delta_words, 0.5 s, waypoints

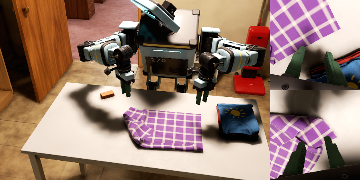R -55 847 1217, 4 99 -11, -52 12 85, 36. L 314 859 1161, -6 99 -9, 79 11 60, 36. Base. Camera 1813, -1 56 83, 100 1 0

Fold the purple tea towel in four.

R right 13 down 24 away 60 tipaway 6 ccw 2 tipleft 2 L left 1 down 23 away 48 tipaway 5 cw 3 tipright 4 B500500500
